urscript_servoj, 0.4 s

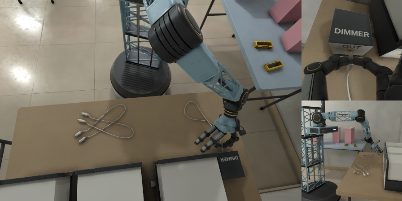R joints -21 84 47 91 44 -65 26, 667 583 48, 72 14 -68, 31 -94 14, 5, tips 0 -17 158, 30 126 156, 0 11 161, -30 126 155. Torso joints 640. Camera 858 191 883, -38 -2 -92, -22 97 7
servoj([-0.3589, 1.4583, 0.8134, 1.5834, 0.7719, -1.1366, 0.4541])
rq_move(247)
set_thumb([0.000, -0.017, 0.158])
set_index([0.030, 0.126, 0.156])
set_middle([0.000, 0.011, 0.161])
set_ring([-0.030, 0.126, 0.155])
set_torso([0.640])

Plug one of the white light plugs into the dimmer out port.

servoj([-0.3731, 1.4826, 0.7907, 1.6387, 0.7080, -1.1967, 0.5430])
rq_move(255)
set_thumb([0.000, -0.004, 0.150])
set_middle([0.000, -0.008, 0.148])
set_ring([-0.030, 0.127, 0.155])
